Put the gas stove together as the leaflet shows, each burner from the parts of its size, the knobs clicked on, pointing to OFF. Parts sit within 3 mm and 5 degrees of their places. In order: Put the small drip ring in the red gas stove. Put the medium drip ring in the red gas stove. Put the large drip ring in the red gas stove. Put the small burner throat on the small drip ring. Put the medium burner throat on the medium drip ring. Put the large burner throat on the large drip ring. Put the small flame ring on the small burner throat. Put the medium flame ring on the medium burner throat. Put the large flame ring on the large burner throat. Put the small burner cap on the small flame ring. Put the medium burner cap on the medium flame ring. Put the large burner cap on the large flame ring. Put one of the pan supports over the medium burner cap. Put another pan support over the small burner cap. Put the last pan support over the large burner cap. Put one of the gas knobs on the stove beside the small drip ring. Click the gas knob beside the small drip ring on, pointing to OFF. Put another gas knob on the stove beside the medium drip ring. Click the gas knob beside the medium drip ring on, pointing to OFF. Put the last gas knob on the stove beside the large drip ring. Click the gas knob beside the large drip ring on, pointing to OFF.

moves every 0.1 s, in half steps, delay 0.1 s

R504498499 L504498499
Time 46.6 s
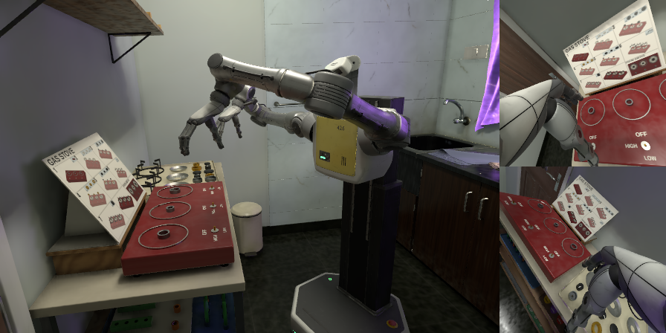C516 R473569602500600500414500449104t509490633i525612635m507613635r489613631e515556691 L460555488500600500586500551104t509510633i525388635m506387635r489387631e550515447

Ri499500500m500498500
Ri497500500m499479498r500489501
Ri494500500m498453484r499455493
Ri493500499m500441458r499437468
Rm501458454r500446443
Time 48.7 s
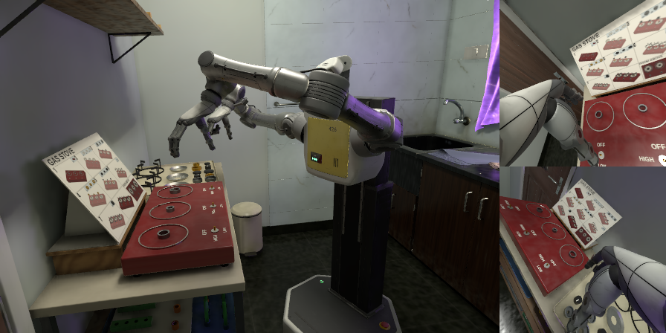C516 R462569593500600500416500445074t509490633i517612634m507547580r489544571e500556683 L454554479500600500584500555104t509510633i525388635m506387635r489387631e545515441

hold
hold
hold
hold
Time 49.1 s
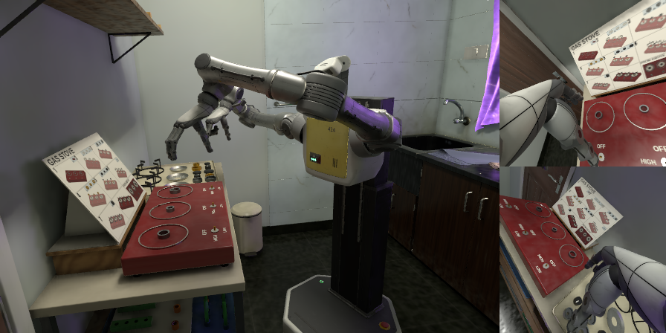C516 R461569593500600500416500445074t509490633i517612634m507547580r489544571e499556683 L453554478500600500584500555104t509510633i525388635m506387635r489387631e545515441

hold
hold
hold
hold
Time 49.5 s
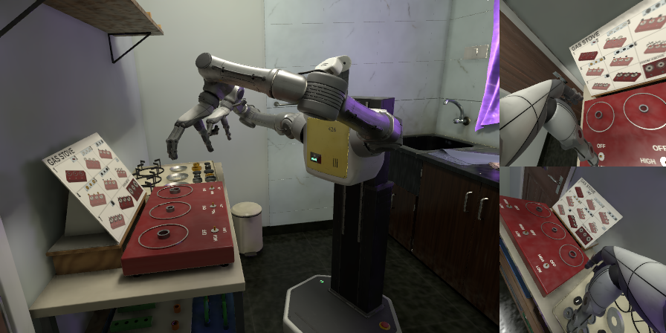C516 R461569593500600500416500445074t509490633i517612634m507547580r489544571e499556683 L452555478500600500584500555104t509510633i525388635m506387635r489387631e545515441

hold
hold
R503498498
R505500494498500497500
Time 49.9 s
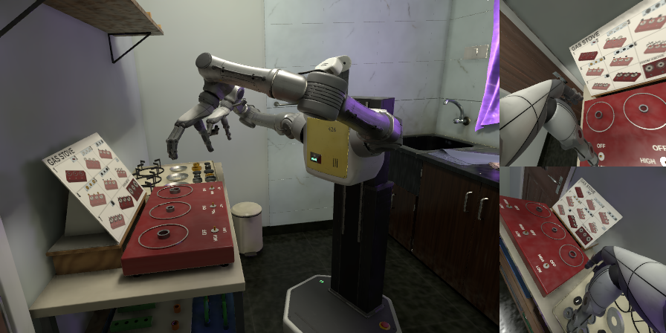C516 R461569593501600500416500445074t509490633i517612634m507547580r489544571e499556683 L453554478500600500584500555104t509510633i525388635m506387635r489387631e545515441

R511500487494502492500
R515502479491504484500
R519502471489506478500
R521502465485510473500e486480488
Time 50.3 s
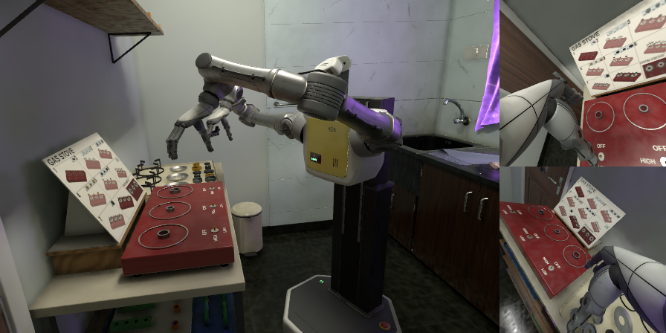C516 R464570588513599493415507448074t509490633i517612634m507547580r489544571e498554682 L453554478500600500584500555104t509510633i525388635m506387635r489387631e545515441

R525502459482514466500e486484491
R527502455480518460500e485478486
R527498453480522453500e485472486
R526492448478528447500e486470488
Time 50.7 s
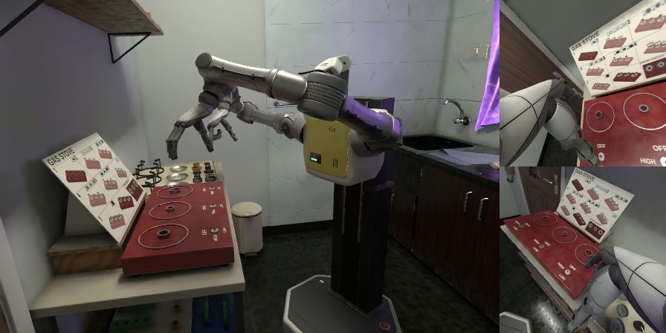C516 R470570579535591480413524456074t509490633i517612634m507547580r489544571e495549679 L453555478500600500584500555104t509510633i525388635m506387635r489387631e545515441

R521486447479536441500e487464485
R514482448480544435500e487462482
R502478449481552430500e491460484
R486474451483562426500e494456485
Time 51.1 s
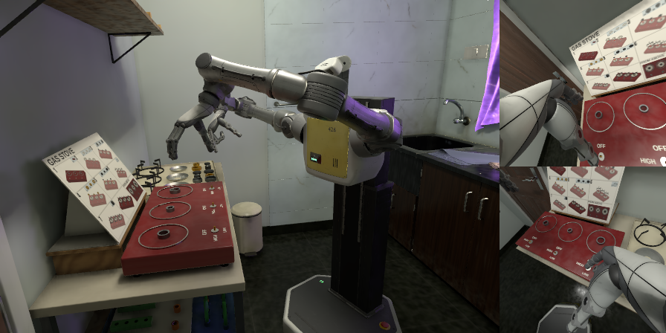C516 R473566567561564454421557475074t509490633i517612634m507547580r489544571e493541676 L453554478500600500584500555104t509510633i525388635m506387635r489387631e545515441

R465470456486572421500e499450488
R444468464487582418500e504444485
R419470478488590417500e509446488
R395474495489600414500e514446489
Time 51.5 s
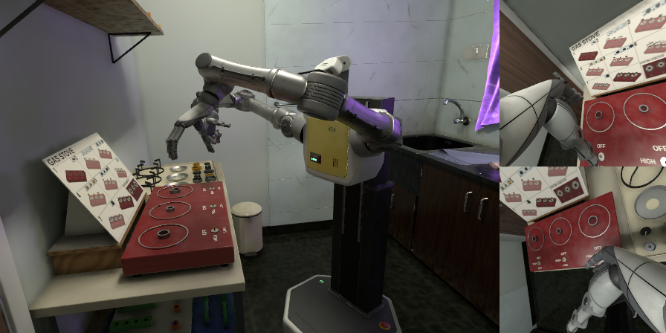C516 R458558558544520413468594506074t509490633i517612634m507547580r489544571e493530673 L453555478500600500584500555104t509510633i525388635m506387635r489387631e545515441

R371478520488608412500e520446493
R352484552486616413500e525448494
R339486589482622414500e530450497
R334486629476628416500e538452502
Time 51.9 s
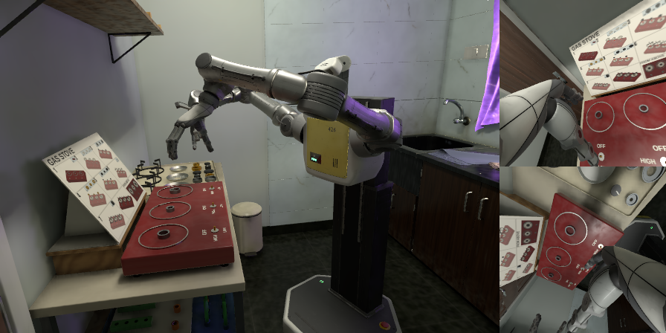C516 R423554570471504404533594494074t509490633i517612634m507547580r489544571e499519672 L453554478500600500584500555104t509510633i525388635m506387635r489387631e545515441

R336490673469634421500e542456504
R350486705459634428500e545466507
R371480706446628443500e539484513
R398484672439610461500e524508519
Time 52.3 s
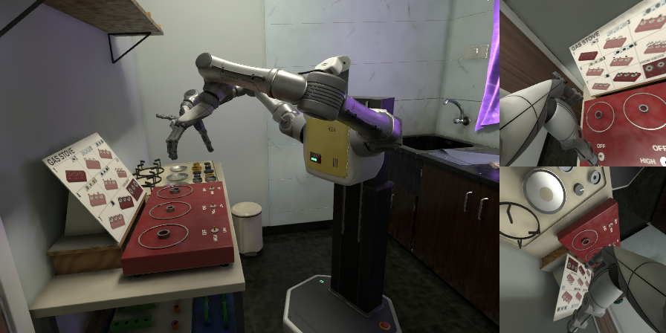C516 R394552607413511452543566438074t509490633i517612634m507547580r489544571e508511673 L453554478500600500584500555104t509510633i525388635m506387635r489387631e545515441

R422500627443590473500e508528521
R440522597448576476500e497538520
R454542579453570473500e489542516
R468562568457564469500
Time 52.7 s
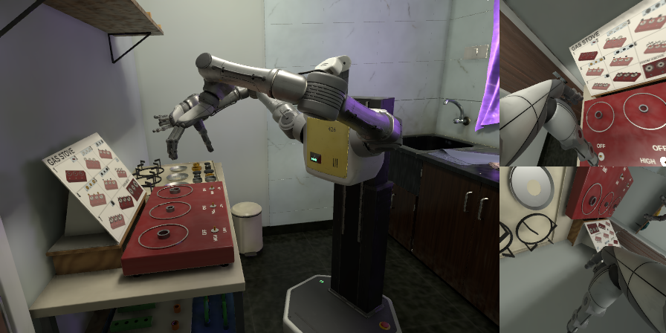C516 R378558634403525505501525403074t509490633i517612634m507547580r489544571e509517677 L452555478500600500584500555104t509510633i525388635m506387635r489387631e545515441

R483576557461560464500
R497584547465554459500
R506574545466554458500e481524501
R512556551462558458500e488522504
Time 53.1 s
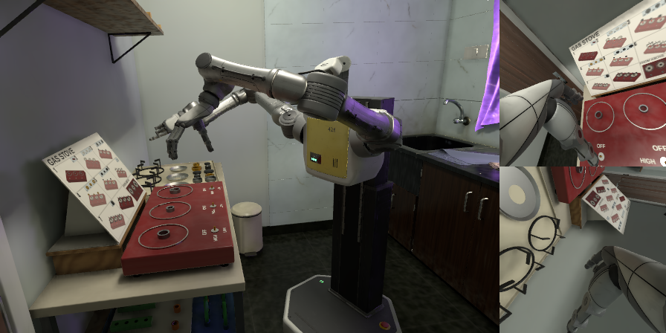C516 R378576647422555530467504406074t509490633i517612634m507547580r489544571e507522679 L452554478500600500584500555104t509510633i525388635m506387635r489387631e545515441

R519528556459562461500e494518505
R525508564454566462500e501512504
R532498561451564464500e506508505
R537496550452560466500e506508505
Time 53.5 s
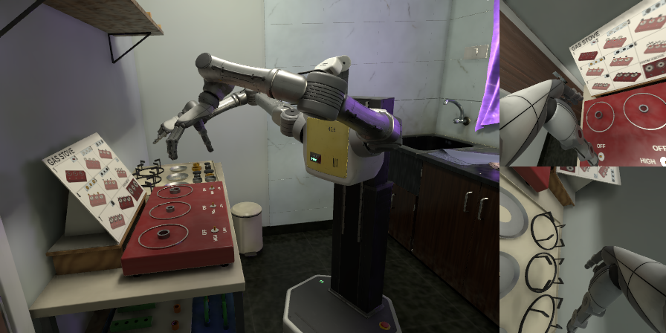C516 R384580660457584534428490431074t509490633i517612634m507547580r489544571e508525680 L453554478500600500584500555104t509510633i525388635m506387635r489387631e545515441

R540496535456552468500e505512506
R541500522459546468500e504512505
R540502510461538471500e500510503
R538502504467532475500e500508503
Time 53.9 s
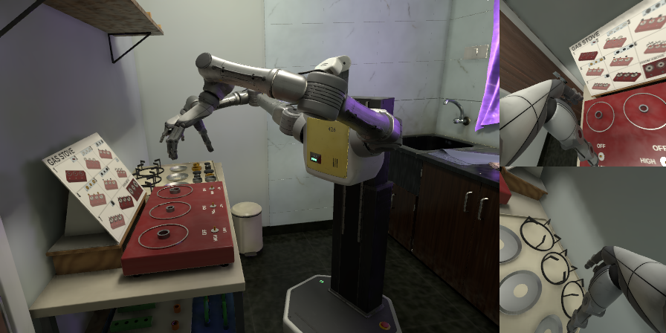C516 R393582663484597516409492460074t509490633i517612634m507547580r489544571e510527682 L453555478500600500584500555104t509510633i525388635m506387635r489387631e545515441

R534500500473526477500e498508501
R528498497479520481500e497504500
R524498495481516484500e494506499
R516496495487510489500
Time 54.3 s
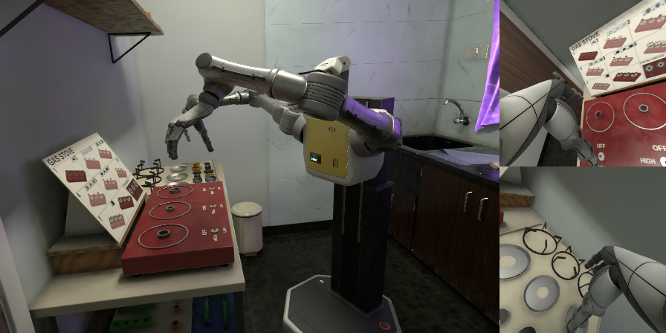C516 R399582662498600502404499474074t509490633i517612634m507547580r489544571e511529683 L453554478500600500584500555104t509510633i525388635m506387635r489387631e545515441

R510498497492506493500
R506496498
hold
hold
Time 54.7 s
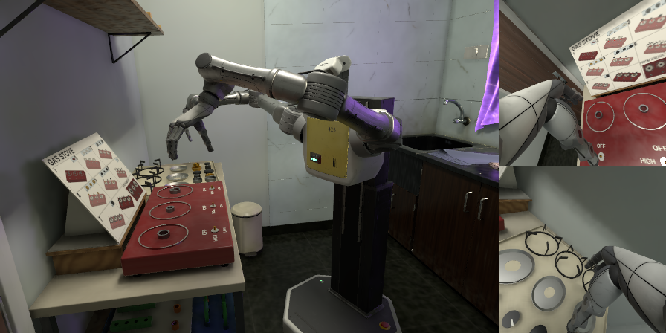C516 R400582662500600500403500475074t509490633i517612634m507547580r489544571e511529683 L453554478500600500584500555104t509510633i525388635m506387635r489387631e545515441

hold
hold
hold
R506496498
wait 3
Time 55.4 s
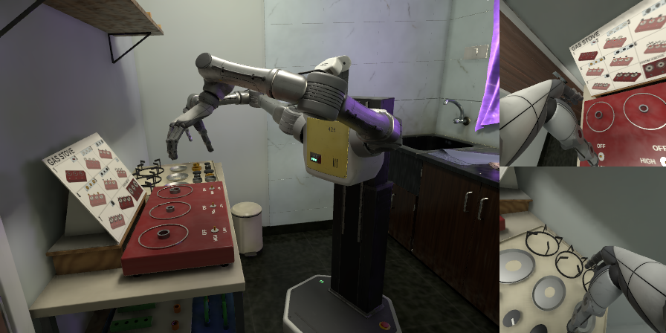C516 R400582662500600500403500475074t509490633i517612634m507547580r489544571e512529683 L453554478500600500584500555104t509510633i525388635m506387635r489387631e545515441

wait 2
R498504504t501504501i500492502 L522492489500496500500
R494510512500502500500t501508501i499489502 L545486477500494500500
R491514514t502510500i500487501 L567478463500490500500
R492514516501504502500t502511500i500488499 L580474456500488500500
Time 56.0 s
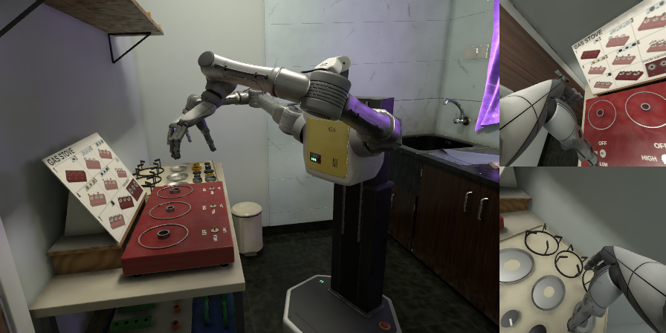C516 R399584664501600500403501476063t510496634i516603636m507547580r489544571e510529682 L458553475500600500582500557104t509510633i525388635m506387635r489387631e550513436

R489518518501506502500t502510500i500490496 L589470452500486500500
R485524523500508500500t502510497i500490493 L592472452500484500500
R482528526500508500500t502510493i499491491 L593472451502484499500
R482530526501510502500t503510490i500490492 L593474451500484497500
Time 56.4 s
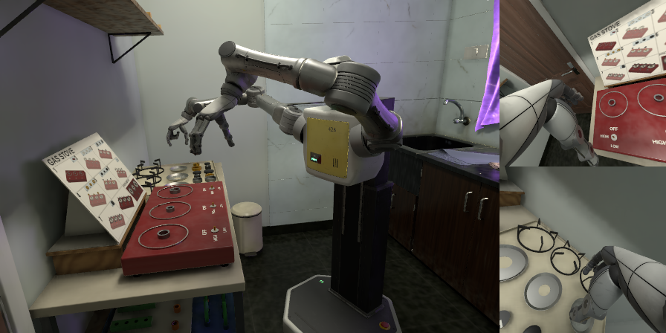C516 R395588668501600500402501480042t512509633i517588630m507547580r489544571e507528681 L475548466499600500576501566104t509510633i525388635m506387635r489387631e565510427

R480530527501512502500t502510491i500490495 L594476453500484497500
R480532530501512502500t502510495i501490498 L596478452499484498500
R478532531501512502500t501508498i501491500 L596478452500484497500
R480532530501512502500t501506499 L596478452500486497500
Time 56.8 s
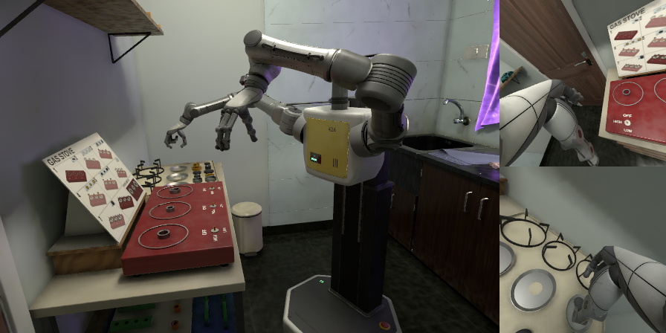C516 R390597675501600500401501489022t515523623i517575624m507547580r489544571e501528678 L496543455499600500567501574104t509510633i525388635m506387635r489387631e581508420

R479532528501512502500i501494500 L596478454500486497500
R478534531501512502500t501504500i501495500 L597480453499484498500
R477534529501512502500t501505500 L598482455500484500500
R478534531501512502500 L598482455502484499500
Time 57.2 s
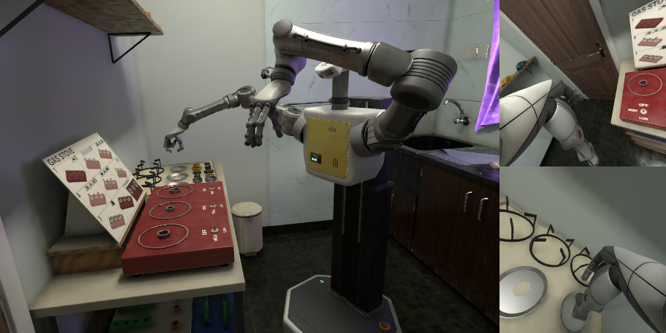C516 R385604681500600500400500497014t516528622i518569624m507547580r489544571e494528673 L515539446499600500559501581104t509510633i525388635m506387635r489387631e599508416

R480532530501512502500t501505500i500499499 L598484455500484497500
R481532529500512500500t500501500i500498499 L598486455500484497500
R479532525500510500500t500506499i501493497m500500498r500500498 L600486456500484497500
R481530524501510502500t500502500i499500500m500500501r500499500e455516466 L600486456502486499500
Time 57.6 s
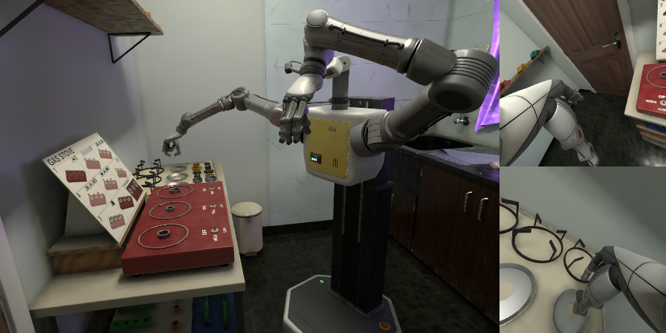C516 R380611687501600499400501505008t517532622i519566623m507547580r489544571e486531668 L535536437500600500549500587104t509510633i525388635m506387635r489387631e619510414

R482528523501510502500t500504499i500497499m500500499r500500499e459520468 L600488456500486500500
R485524521501510502500t500499500i499504501m500500501r500500501e463522470 L601490458499484498500
R489524518 L601492458499484498500
R487522517501506502500t500499501 L599492459500484497500
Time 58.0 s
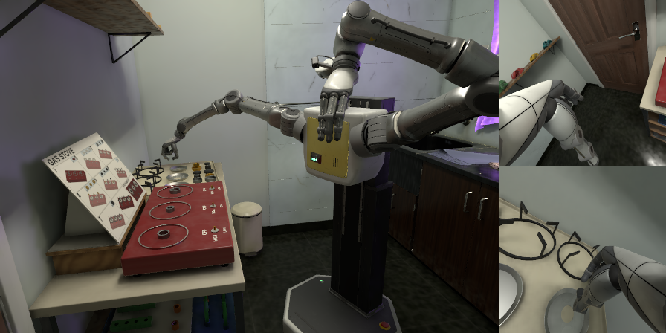C516 R377617691500600499401500511006t517534621i518566623m507547579r489543571e479535662 L552534430499600500541500591104t509510633i525388635m506387635r489387631e639514417

R490520517503506500500 L600492461502484499500
R492518513 L600494461500484500500
R494516509500502500500 L599496462499486498500
R498514507 L596496464499486498500
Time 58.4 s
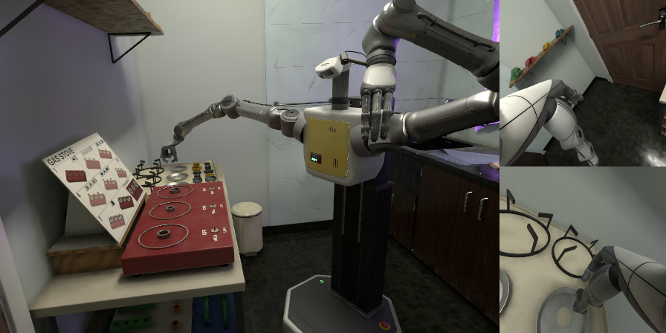C516 R374622694500600500401500514008t517534622i518568623m507547580r489543571e475541659 L574533421499600500530500596104t509510633i525388635m506387635r489387631e659519424

R498512504 L583498468499488498500
R498510504 L570498473500488500500
R500506503 L555500480500492500500
R502504499 L541500485500494500500
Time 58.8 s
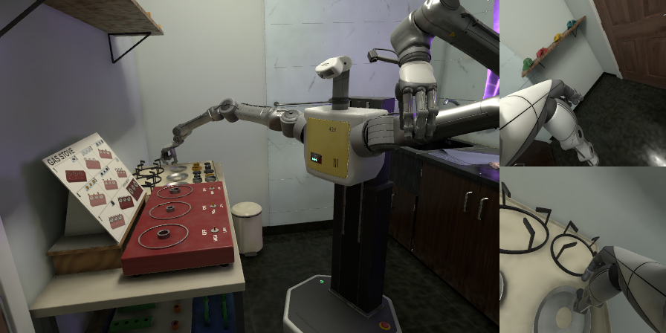C516 R374624695500600500401500514008t517534622i518568623m507547580r489543571e473544658 L588533416499600500522500597104t509510633i525388635m506387635r489387631e671523431

R503500500 L524500492e511510504
hold
hold
L502500499
